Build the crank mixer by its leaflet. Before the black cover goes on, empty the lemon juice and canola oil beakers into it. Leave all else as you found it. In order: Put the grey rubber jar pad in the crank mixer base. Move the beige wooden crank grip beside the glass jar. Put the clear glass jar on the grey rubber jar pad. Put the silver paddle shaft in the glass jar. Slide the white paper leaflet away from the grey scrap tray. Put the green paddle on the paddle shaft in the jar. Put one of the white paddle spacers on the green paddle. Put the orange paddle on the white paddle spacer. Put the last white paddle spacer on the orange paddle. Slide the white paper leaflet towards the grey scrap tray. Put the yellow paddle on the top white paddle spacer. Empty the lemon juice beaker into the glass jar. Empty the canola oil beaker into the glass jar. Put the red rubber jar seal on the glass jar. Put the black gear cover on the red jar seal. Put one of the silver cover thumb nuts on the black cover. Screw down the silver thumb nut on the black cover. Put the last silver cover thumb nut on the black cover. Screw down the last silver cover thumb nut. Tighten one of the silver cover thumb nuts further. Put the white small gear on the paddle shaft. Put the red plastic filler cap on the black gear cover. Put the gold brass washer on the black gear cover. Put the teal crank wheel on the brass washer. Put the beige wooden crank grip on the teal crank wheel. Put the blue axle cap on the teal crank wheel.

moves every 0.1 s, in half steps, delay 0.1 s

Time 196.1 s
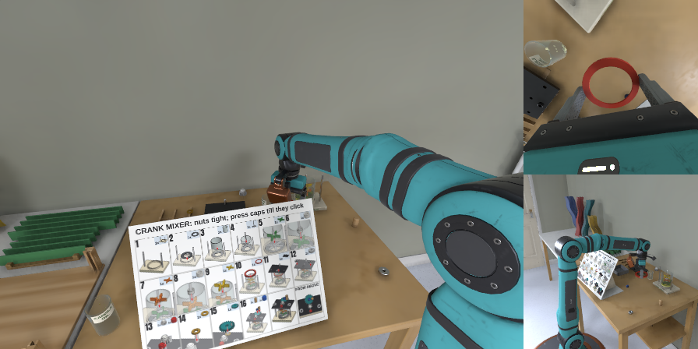C528 R522624424500600500590500456094

R563418605500504500500
R569432613
R572450621502504499500
R573468622501504497500
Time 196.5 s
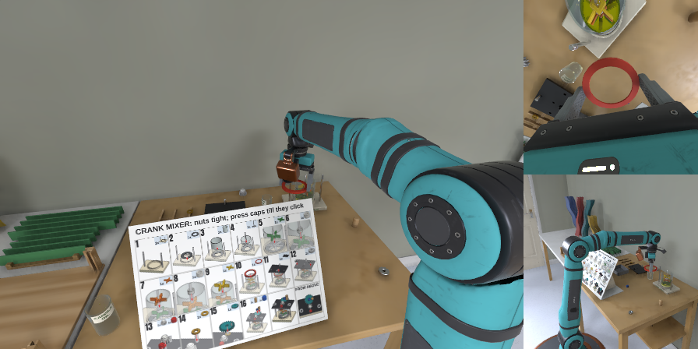C528 R531610439499600500589501455094

R568494611501504497500
R559518596
R543538568
R528546544
